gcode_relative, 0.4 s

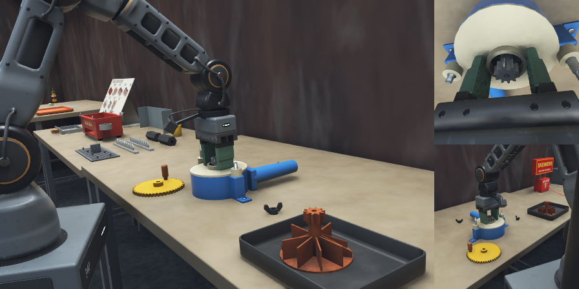R 444 152 68, 0 0 -100, -40 91 0, 50. Base. Camera 353 -709 279, 10 98 -20, 99 -12 -8

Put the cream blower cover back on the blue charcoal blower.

G91 G1 X0.1 Y-0.8 Z-1.7 A0.0 B0.0 C0.0 S65.6
